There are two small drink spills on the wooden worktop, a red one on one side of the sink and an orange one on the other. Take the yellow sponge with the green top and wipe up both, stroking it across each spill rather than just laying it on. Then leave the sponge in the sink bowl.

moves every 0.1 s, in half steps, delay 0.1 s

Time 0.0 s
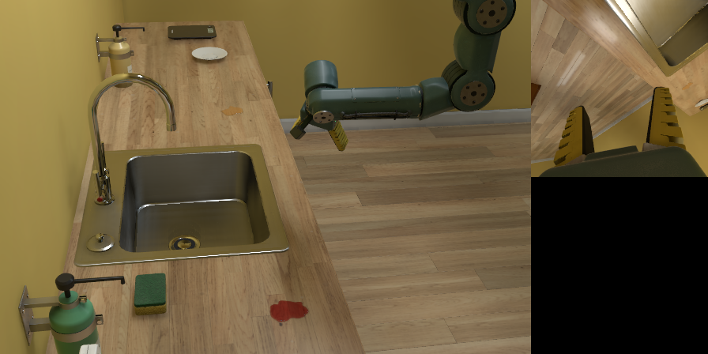C532 R539671569509587549409487540092e606615526

hold
R488496489496498501500
R467490474490496500500
R444482458483492497500
R432478447478490496500
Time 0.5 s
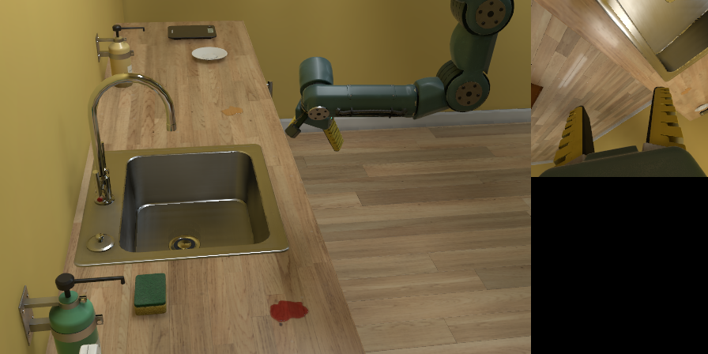C532 R534669565508589545408489538092e604616527

R425476440474490498500
R422476437473488499500
R422476437474488498500
R424474438474488498500
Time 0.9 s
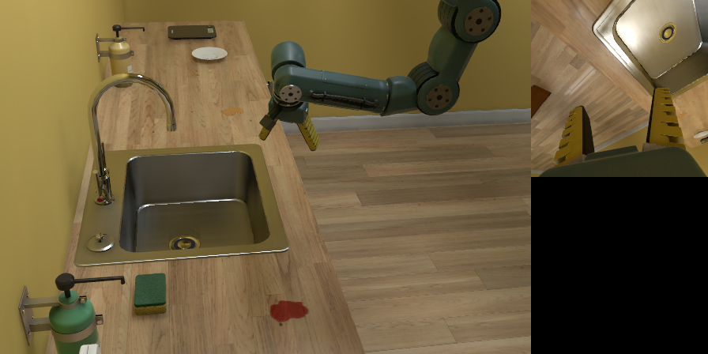C532 R515663550506596526405498530092e585619527

R422474437473488499500
R424476438473488499500
R422474440473488499500
R424474438474488501500
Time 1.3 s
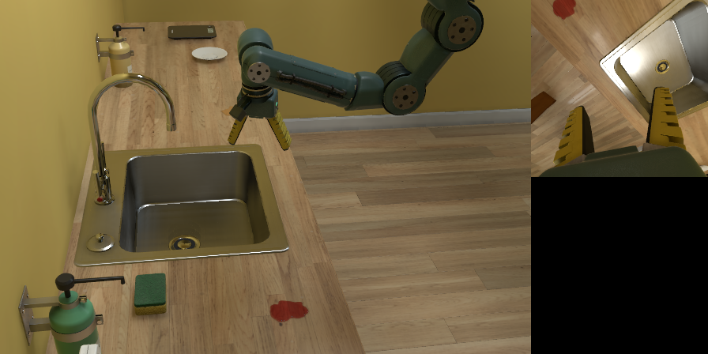C532 R498658536506600507402504521092e567617525

R422474437474488501500
R422474437472488502500
R421474438473488504500
R424476438473488504500
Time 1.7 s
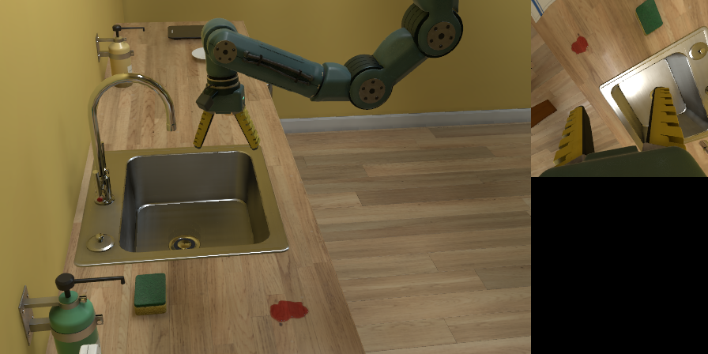C532 R481652522505599488401506510092e550613523

R424474438473486504500
R424474438473486504500
R422474437473488504500
R424474438473488504500
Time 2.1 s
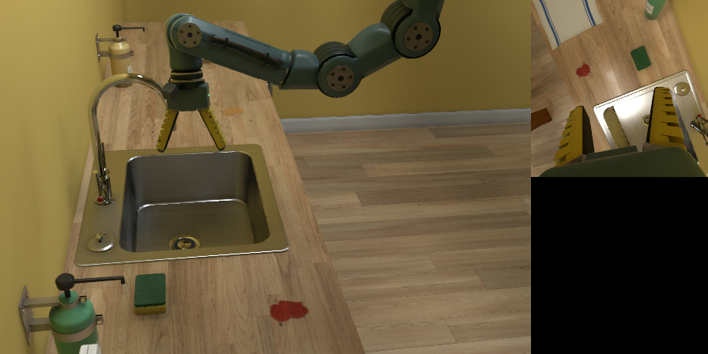C532 R466647509506596471400506500092e538607522

R423476441475488505500
R423476441475490505500
R435478448479492505500
R451484461483492504500
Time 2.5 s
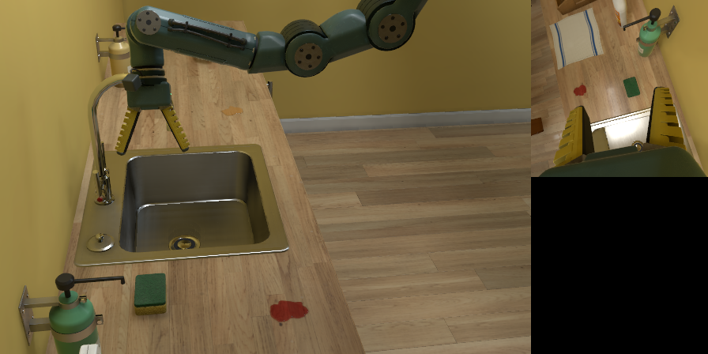C532 R447640495507588453401502489092e519593519

R472494478489496502500
R488498494
hold
R498500501499500503500
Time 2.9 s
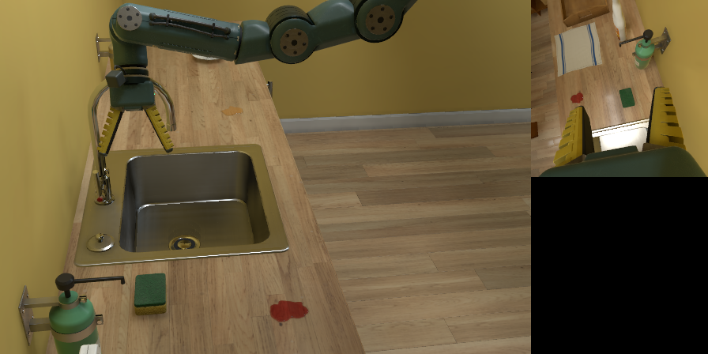C532 R444639492507586449401501487092e515589518

hold
hold
R500504500
R502510499e500510500
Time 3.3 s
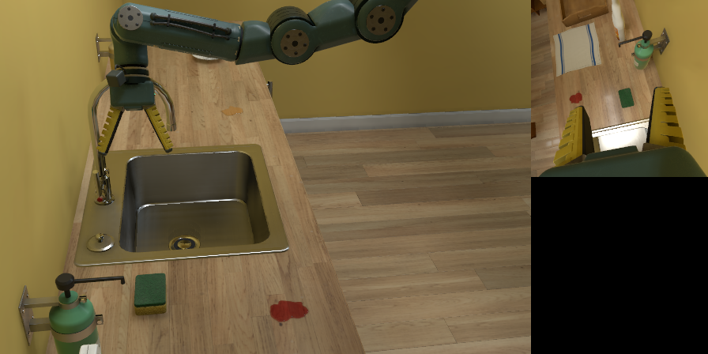C532 R444639492507586449401500487092e515589519

R502518499e500520500
R500528500e500530500
R500536500e498538501
R500544500e500542500
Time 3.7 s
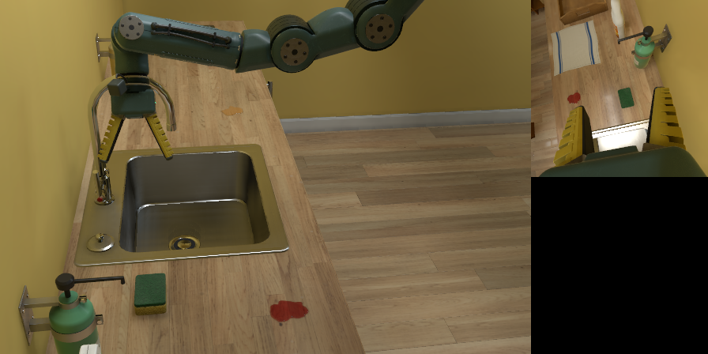C532 R444646492507586449401500487092e516596518

R500548500e500542500
R500550500e500542500
R500544500e500542500
R500542500e500542500
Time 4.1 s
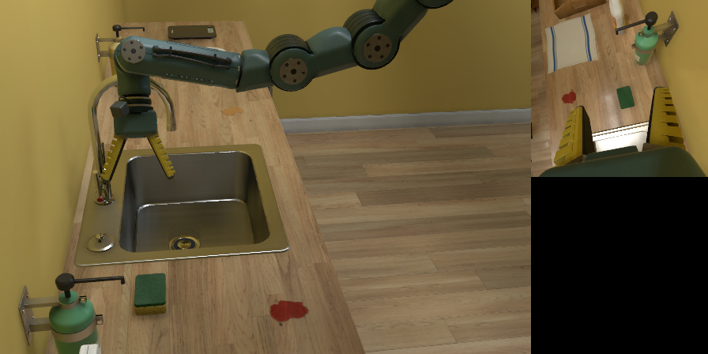C532 R444656492507586449401500487092e516605518

R500542500e500542500
R500540500e500540500
R500538500e500540500
R500538500e500540500
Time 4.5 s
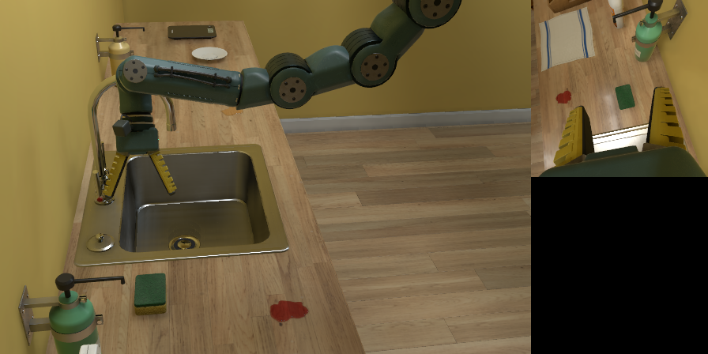C532 R444664492507586449401500487092e516612518

R500540500e500540500
R500540500e500540500
R500538500e500540500
R500540500e500540500
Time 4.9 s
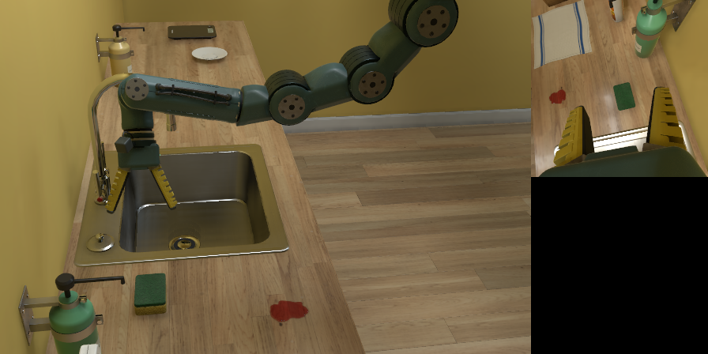C532 R444674492507586449401500487092e516623518

R500538500e500540500
R500538500e500540500
R500540500e500540500
R500542500e500540500
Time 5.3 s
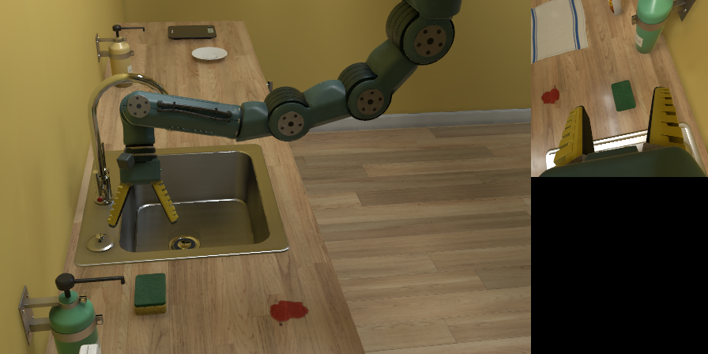C532 R444682492507586449401500487092e516630518

R500540500e500540500
R500538500e500540500
R500538500e500538500
R500536500e500536500
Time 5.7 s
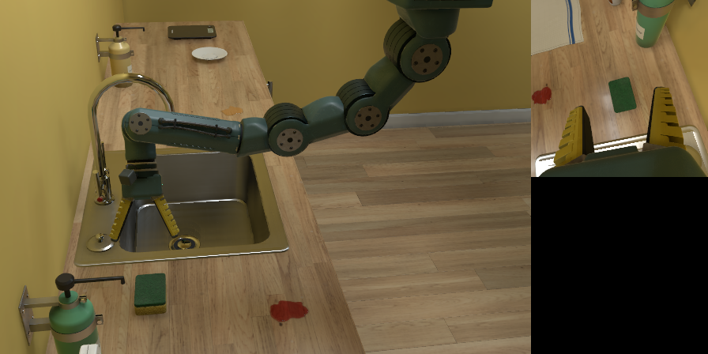C532 R444691492507586449401500487092e516639518

R500536500e500536500
R500536500e500536500
R500534500e500536500
R500532500e500536500
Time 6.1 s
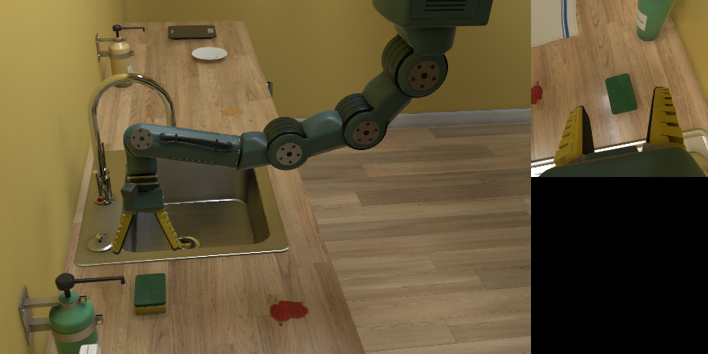C532 R444699492507586449401500487092e516647518

R500524500e500534500
R500516500e500524500
Re498510501
hold
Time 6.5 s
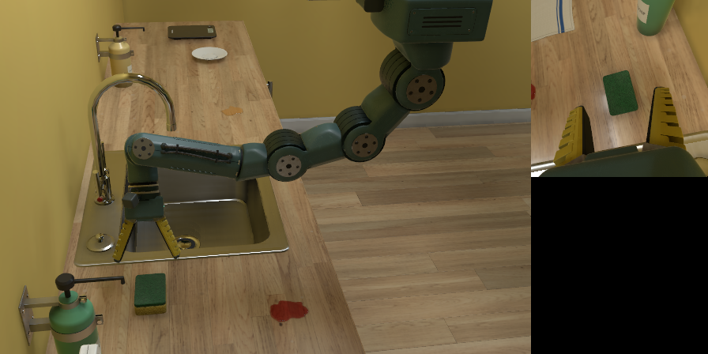C532 R444704492507586449401500487092e516654518

hold
hold
R503526491
R505550479
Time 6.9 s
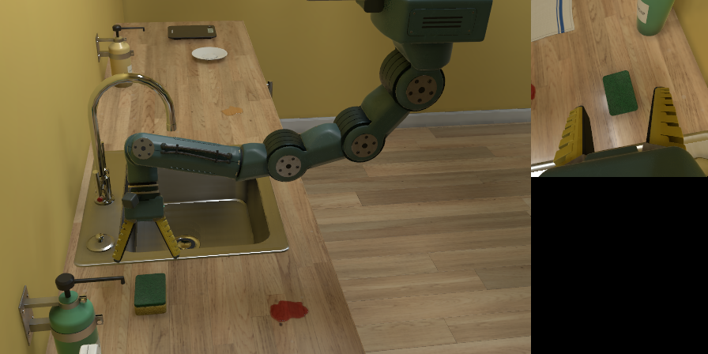C532 R443704492506586449401499487092e516654518

R508562473
R503558473500500500460
R502548479500500500460
R503536486500500500460
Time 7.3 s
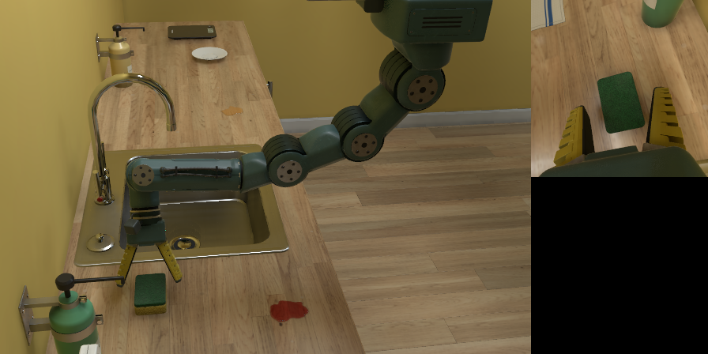C532 R445718485508585449401500486083e515656515

R503520493500502500465
R501506497
hold
hold
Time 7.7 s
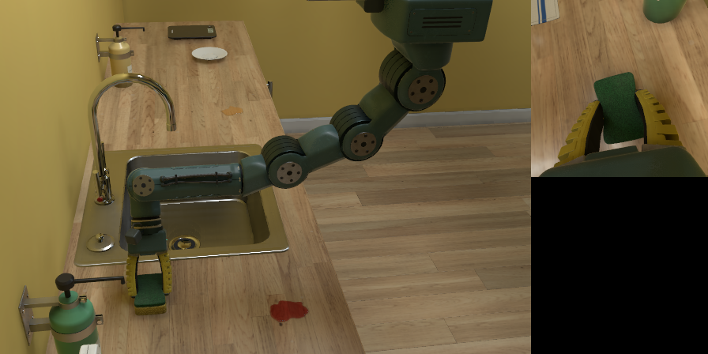C532 R445720484507585448401500487050e515656515

hold
hold
R513478501500504500500
R528454502500510500500
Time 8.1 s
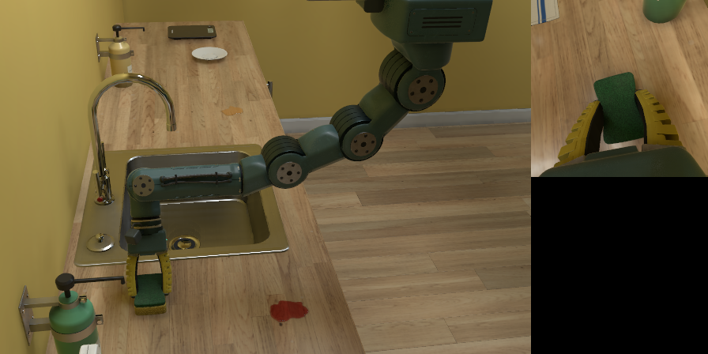C532 R446718485506585448401500488050e517658515

R551446504500518500500
R564446505500524500500
R579468506499530498500
R584490505499534498500
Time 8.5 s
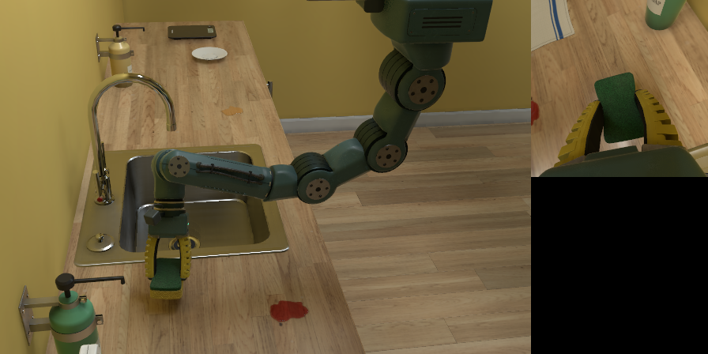C532 R457708486498586449400499503050e531667517

R589506506499536498500
R588512508499536498500
R588514508499536498500
R585514507500536500500
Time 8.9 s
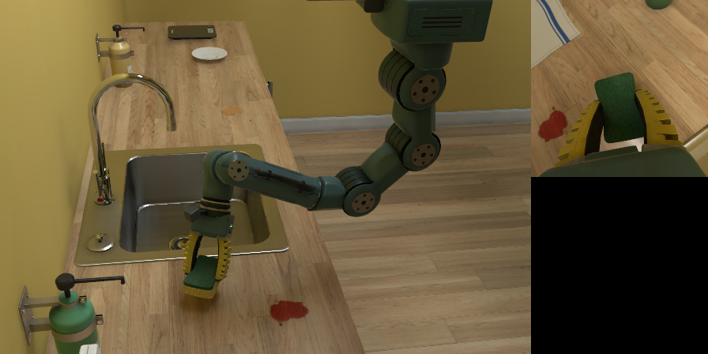C532 R477710487484586451405500531050e556678521

R585516507500534500500
R585518507499534498500
R571514507499528498500
R551510506500520500500
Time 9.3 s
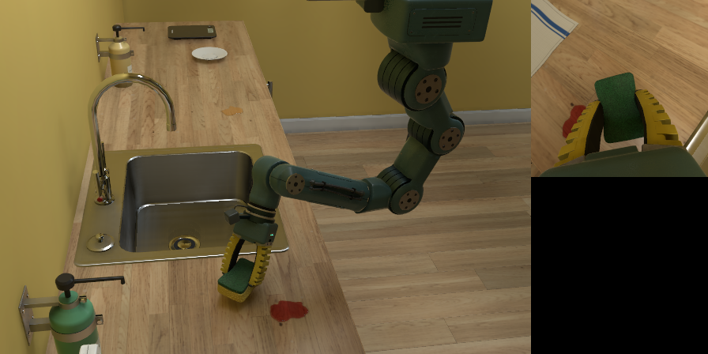C532 R495713489472586457416500555050e581681528

R526504502498512501500
hold
hold
hold
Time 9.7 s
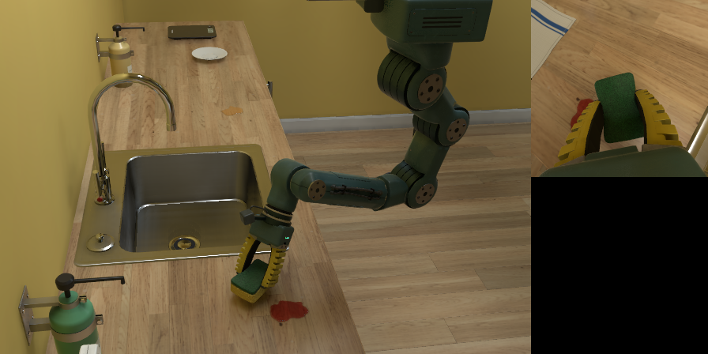C532 R500714489468585459421500561050e590680533

hold
R507522495
R516542489
R530540480
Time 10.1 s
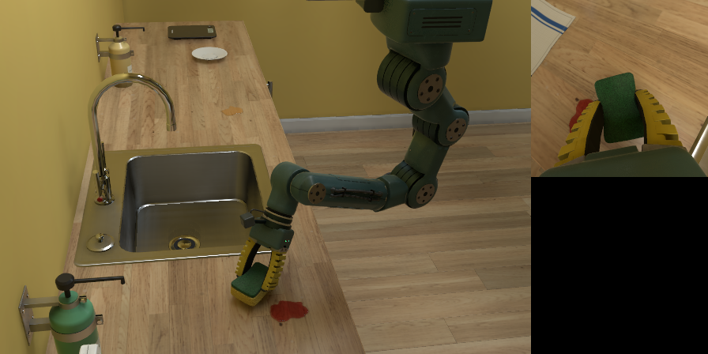C532 R502719488469585459421500561050e591680534

R537524472
R545512467
R553508464
R553506461
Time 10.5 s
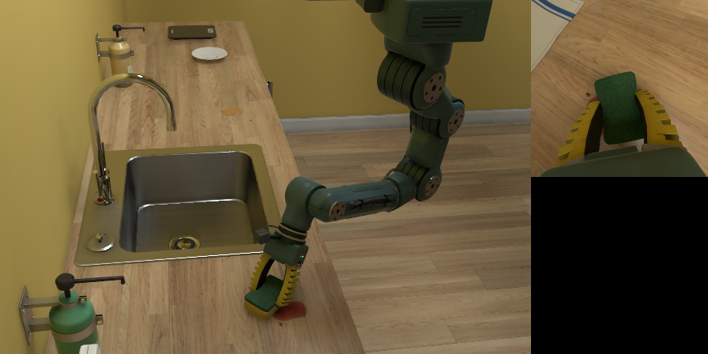C532 R510721482468585459421500561050e594679539

R553504461
R555504460
R556504461
R553504464
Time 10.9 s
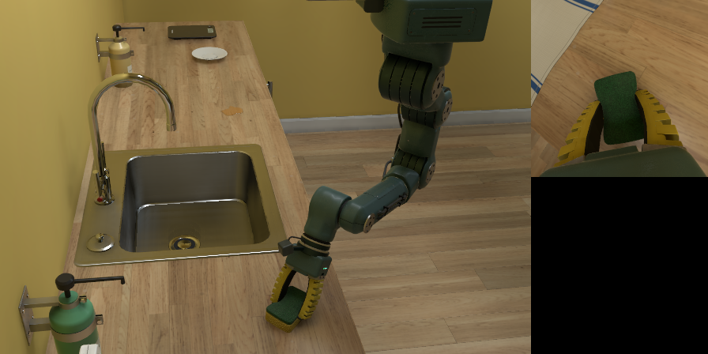C532 R521721474468585459421500561050e594678549

R548504472
R527504493
R501504519
R475504534
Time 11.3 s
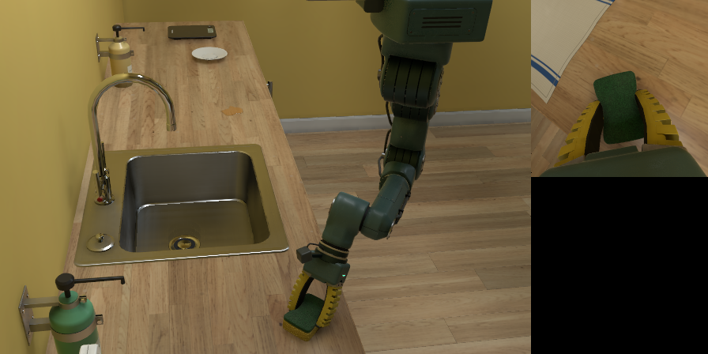C532 R528721470468585458421500561050e589677555

R458504541
R449502542
R446502542
R446504542
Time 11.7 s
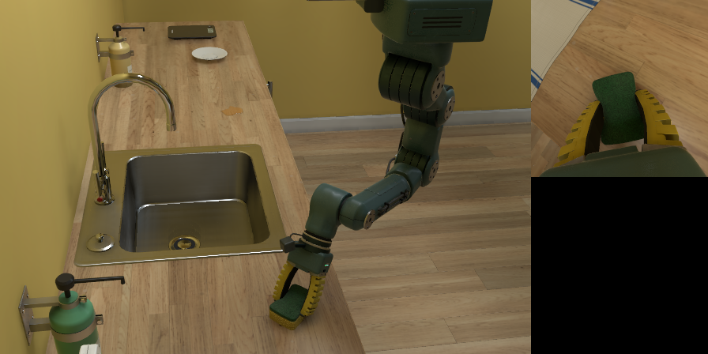C532 R519721478469585458421501561050e596677550

R446502542
R449496542
R451486541
R458462538502502499500
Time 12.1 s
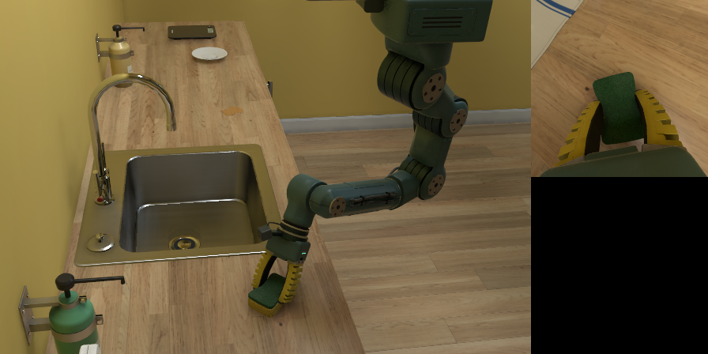C532 R507720488469585458421501561050e595679538

R470440540502506499500
R487446562503516498500
R503462585503524498500
R514474595503530498500
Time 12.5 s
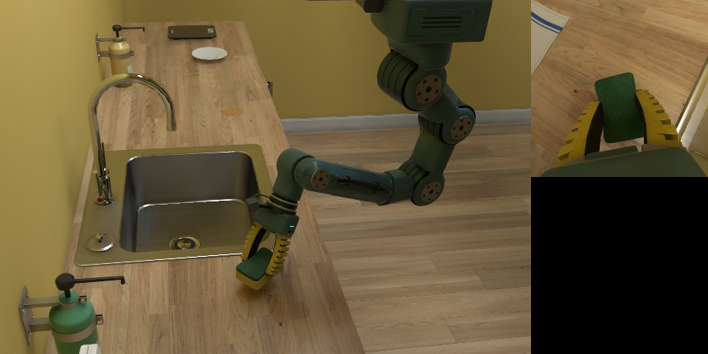C532 R503710499467586462426501567050e594678534

R517482595505532497500
R514486577505526497500
R510490554503518498500
R505496528502510499500
